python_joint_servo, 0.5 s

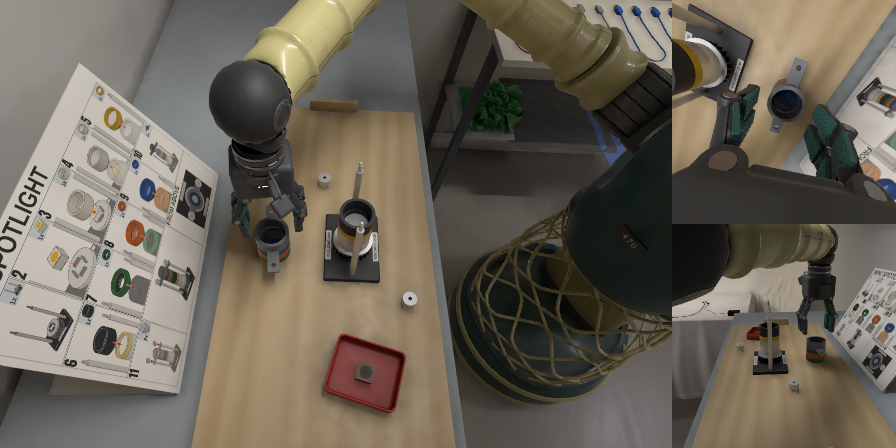R joints 122 39 64 85 -65 -88 -36, 830 -248 124, 0 1 -100, 97 -26 0, 70. Torso joints 414. Camera 895 86 655, -25 -46 -85, -91 41 5
arm.servo_j([2.137, 0.687, 1.112, 1.475, -1.130, -1.536, -0.632])
arm.gripper.move(0.070)
torso.move(0.414)

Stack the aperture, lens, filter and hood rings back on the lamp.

arm.servo_j([2.132, 0.685, 1.097, 1.476, -1.136, -1.516, -0.591])
